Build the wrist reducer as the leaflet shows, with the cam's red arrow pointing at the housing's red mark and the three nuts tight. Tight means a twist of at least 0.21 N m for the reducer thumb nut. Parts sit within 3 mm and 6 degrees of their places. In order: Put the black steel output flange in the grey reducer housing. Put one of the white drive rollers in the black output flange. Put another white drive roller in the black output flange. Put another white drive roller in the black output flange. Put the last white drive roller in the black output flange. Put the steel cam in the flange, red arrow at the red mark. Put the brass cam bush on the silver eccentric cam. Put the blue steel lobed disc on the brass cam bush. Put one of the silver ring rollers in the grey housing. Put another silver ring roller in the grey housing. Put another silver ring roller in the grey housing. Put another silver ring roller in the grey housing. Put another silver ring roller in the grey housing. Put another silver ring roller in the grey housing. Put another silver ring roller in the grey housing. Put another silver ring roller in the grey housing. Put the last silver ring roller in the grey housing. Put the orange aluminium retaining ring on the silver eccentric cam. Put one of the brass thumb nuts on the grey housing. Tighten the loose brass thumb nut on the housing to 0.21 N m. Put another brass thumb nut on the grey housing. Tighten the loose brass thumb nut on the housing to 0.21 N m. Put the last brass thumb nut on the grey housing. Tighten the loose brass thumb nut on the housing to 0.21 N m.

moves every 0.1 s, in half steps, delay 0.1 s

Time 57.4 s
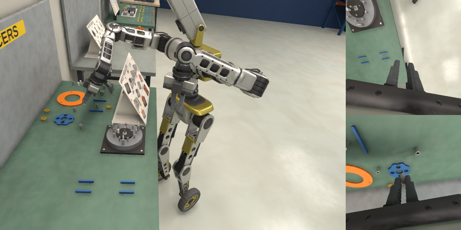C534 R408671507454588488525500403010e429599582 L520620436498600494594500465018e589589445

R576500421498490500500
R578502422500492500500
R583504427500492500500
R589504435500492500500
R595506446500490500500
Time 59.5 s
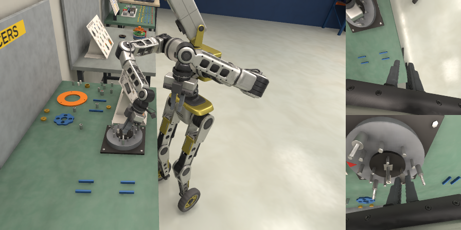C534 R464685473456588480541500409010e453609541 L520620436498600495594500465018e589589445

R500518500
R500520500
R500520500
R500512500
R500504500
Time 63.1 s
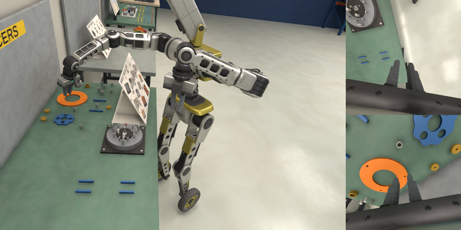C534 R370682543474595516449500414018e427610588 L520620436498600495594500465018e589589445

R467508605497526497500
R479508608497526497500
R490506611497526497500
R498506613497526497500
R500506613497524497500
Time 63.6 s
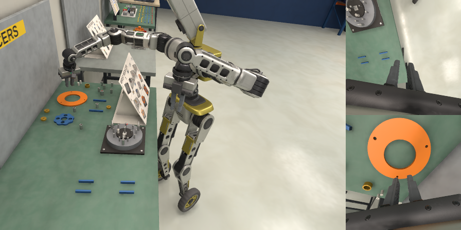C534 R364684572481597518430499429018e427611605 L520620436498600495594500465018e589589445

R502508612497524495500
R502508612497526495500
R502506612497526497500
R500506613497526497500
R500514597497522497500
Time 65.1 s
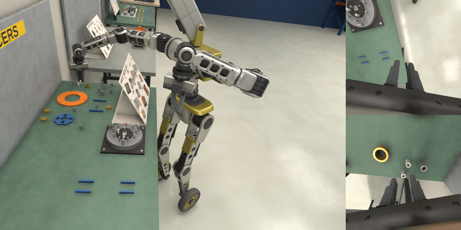C534 R363695616491598518410500456028e432615628 L520620436498600494594500465018e589589445

R499534506
R499526504
R498514501
hold
hold
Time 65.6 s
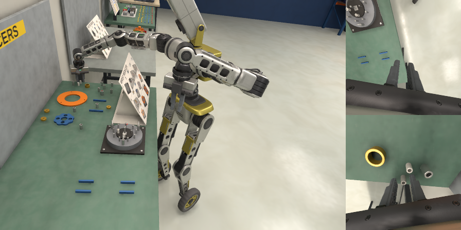C534 R363702617491598518410500456028e432619625 L520620436498600494594500465018e589589445

R500500500
R500500502500500500472
hold
R500500500
hold
R500496498
R504470493e502476511
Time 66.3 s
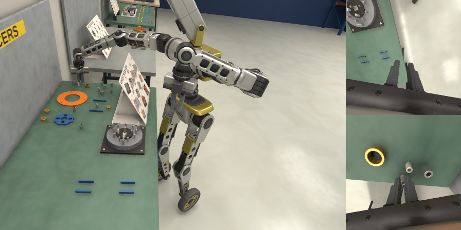C534 R363702617491598518410500456010e432619625 L520620436498600494594500465018e589589445

R506442485
R507430463500494500500
R506432438500488498500
R505438417500484498500
R505446402500480500500
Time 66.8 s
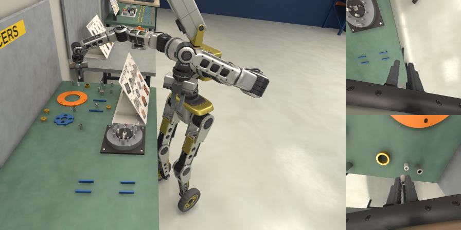C534 R364688610490598517412500452010e432612627 L520620436498600494594500465018e589589445

R506450399500478500500
R506450399500478500500
R504448398500478500500
R504448398500478500500
R506450399500478500500
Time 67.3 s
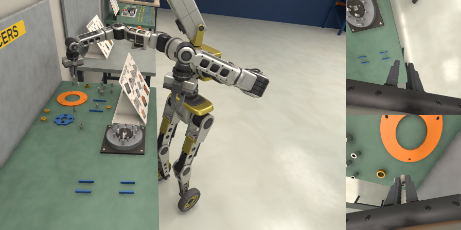C534 R365674583487598515424500436010e429607618 L520620436498600494594500465018e589589445

R507452399500478500500
R514454398500478500500
R522460398500478500500e498476438
R534470399500478500500
R546478400498478500500
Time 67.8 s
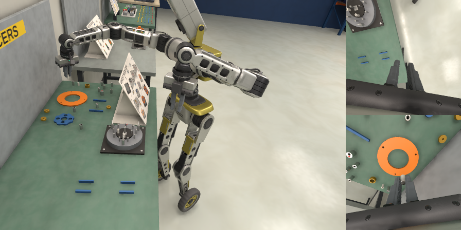C534 R369661555484598513438500421010e427602601 L520620436498600494594500465018e589589445

R559488405498478500500
R566494411500478500500
R570498412500478500500
R570500412500478500500
R570500412500478500500
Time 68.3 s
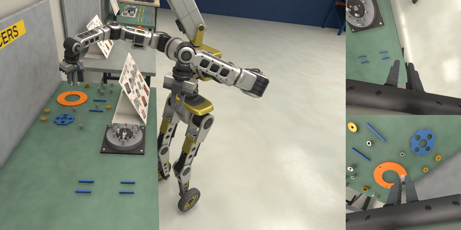C534 R385658530482598509456500410010e428599589 L520620436498600494594500465018e589589445

R572500414500478498500
R574502415499478498500
R577504418498478500500e518494443
R583510425500478500500e519496445
R589512435500478500500e519496455
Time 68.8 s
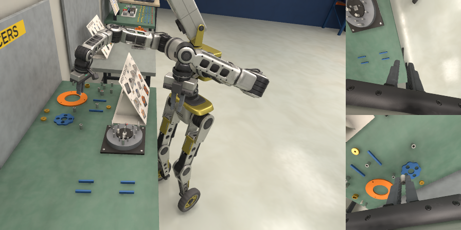C534 R404658507481598505475500403010e431599574 L520620436498600494594500465018e589589445

R595518446500478500500
R600524458500478500500
R603528465498478500500
R604530469498478500500
R605530473500478498500
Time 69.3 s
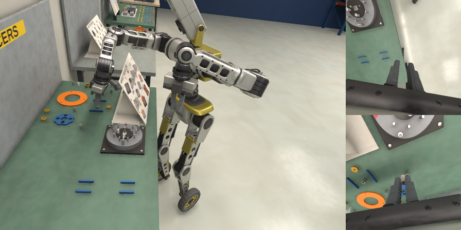C534 R430664493480598501496500400010e436599564 L520620436498600495594500465018e589589445

R605530473500478498500
R605530471500478500500
R605530472500478500500
R599534474500480500500
R588540478500482500500
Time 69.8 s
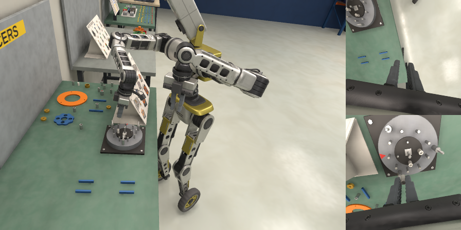C534 R459672486480598497517500401010e443602552 L520620436498600494594500465018e589589445

R557548487500488500500
R524550493
R504534499
hold
R500500500
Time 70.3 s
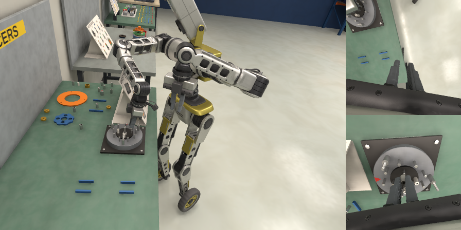C534 R472683483480598495525500403010e449608545 L520620436498600494594500465018e589589445

hold
hold
R500504498
R499510496498500500500
R499512496
R499510498
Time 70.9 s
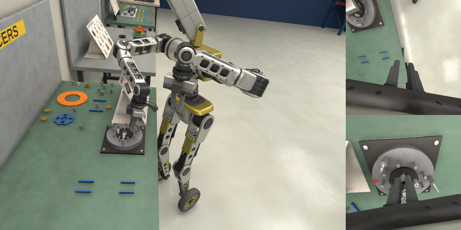C534 R472684482481598495525500403010e449609545 L520620436498600495594500465018e589589445

R500514500
R500520500
R500522500
R500518500
R500512500
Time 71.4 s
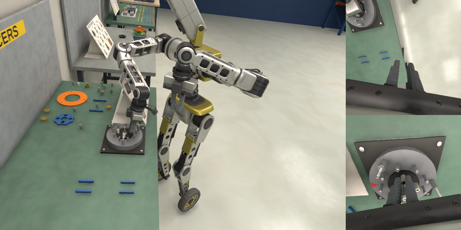C534 R472689482481598495525500403010e449612545 L520620436498600495594500465018e589589445

hold
hold
R500500500500500500510
R500500500500500500508
R500496500
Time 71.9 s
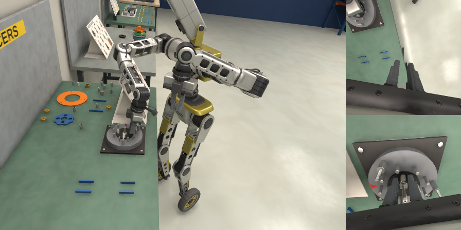C534 R472690482481598494525499403020e449612544 L520620436498600494594500465018e589589445

R500470500
R496442501
R472432506500502500500
R443440513500504498500
R417458519500508498500
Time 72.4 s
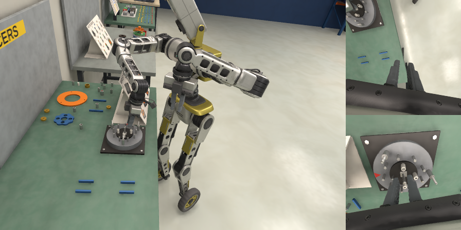C534 R468678483481598494524499403018e447607547 L520620436498600495594500465018e589589445

R400474522500510500500
R394482524502510500500
R392482524502510500500
R392482524500510500500
R394482524500510500500
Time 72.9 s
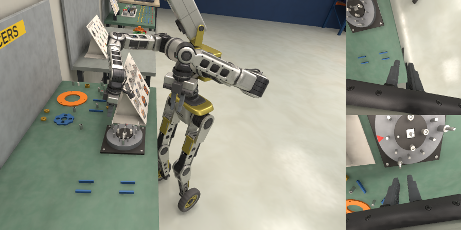C534 R441672489481598497516500401018e438603559 L520620436498600495594500465018e589589445

R395482528500508502500
R396484533500508502500
R398486542500510500500
R403490553500512500500e484492541
R411494565500510500500
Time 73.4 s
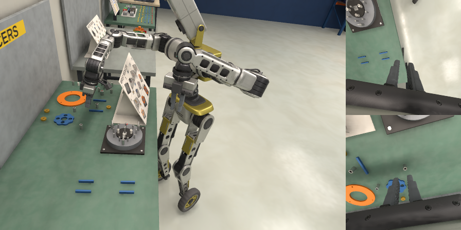C534 R413667498481598498507499400018e433603569 L520620436498600495594500465018e589589445

R419494573500510502500
R423498581501510502500
R427500583502510500500
R429500584500510500500
R428500586500510500500
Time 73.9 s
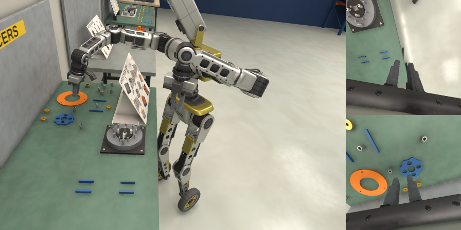C534 R391667519480598500497500400018e428603584 L520620436498600495594500465018e589589445

R428500586500510500500
R430502586500510500500
R438506590500510500500
R446510596502510500500
R458516601502510500500
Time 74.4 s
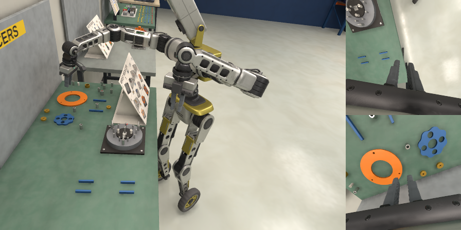C534 R373667543481598502488500401018e426605598 L520620436498600495594500465018e589589445

R469524604500510500500
R481530605500510500500
R489532606500510500500e515504574
R494532605500510500500
R496532606500510500500
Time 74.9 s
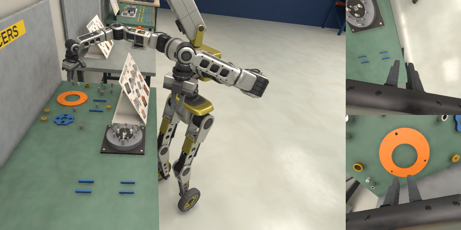C534 R367674571481598504479500402018e428607615 L520620436498600495594500465018e589590445

R496534606502508500500
R495536608502508500500
R494534605500510500500
R493534601500510500500
R492540576500508500500
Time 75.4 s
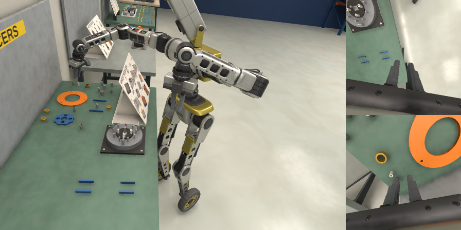C534 R365684599481598506471500404018e434611632 L520620436498600495594500465018e589590445

R493542548
R495528521
hold
hold
hold
hold
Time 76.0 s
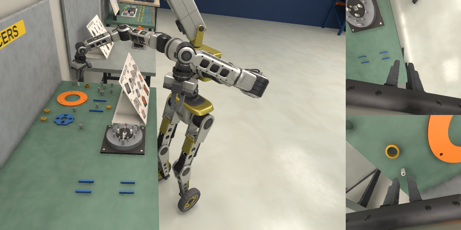C534 R364691608481598506468500405018e436613634 L520620436498600494594500465018e589590445

R496516501500500500510
R493534503
R493542503
R493538503
R493532503
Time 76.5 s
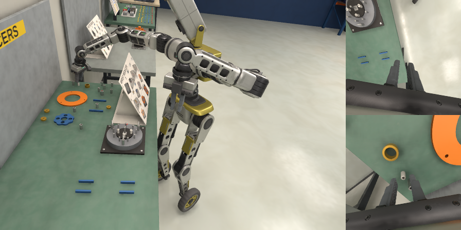C534 R362697609481598506468500405028e434615632 L520620436498600494594500465018e589590445

R493526503
R496516501
hold
hold
hold
R502500500500502500472
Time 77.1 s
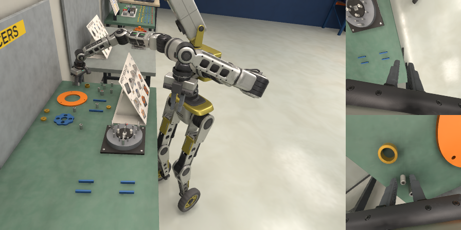C534 R361702609481598506468500405028e433618629 L520620436498600494594500465018e589590445

hold
R500500500500500500500
hold
R502484499
R509454498
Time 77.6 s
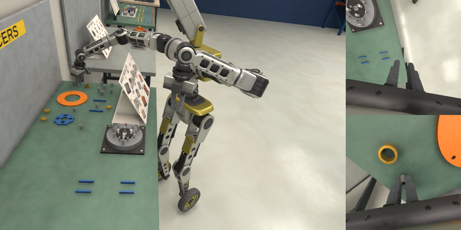C534 R362702609481598506468500405011e433618629 L520620436498600494594500465018e589590445

R511428488
R510414474500498500500e508468520
R508408459500496500500e504470509
R504404448500494500500e499472496
R504404441500494498500
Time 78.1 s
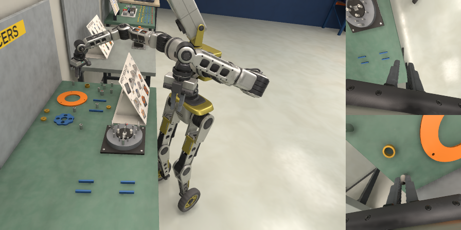C534 R364683604481598506469500405011e436611634 L520620436498600494594500465018e589589445

R502404439500494498500
R504406439500494500500
R504406439500492500500
R511412435500492500500
R524422425500494500500
